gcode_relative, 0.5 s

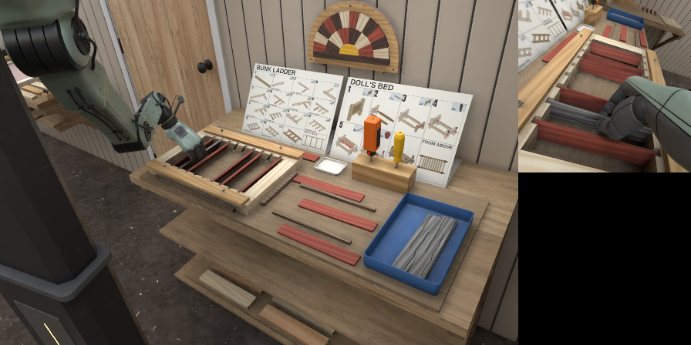R 650 172 871, 36 5 -93, -37 -91 -19, 0, tips 20 44 148, 22 67 150, 8 53 84, -13 49 75. Camera -413 -659 1642, 73 40 -56, 41 -91 -12

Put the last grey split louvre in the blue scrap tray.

G91 G1 X-4.6 Y-20.7 Z26.1 A15.6 B-4.0 C-0.6 S0.0
M100 (middle) 0.0 0.1 -5.6
M100 (ring) 0.0 1.2 -3.3
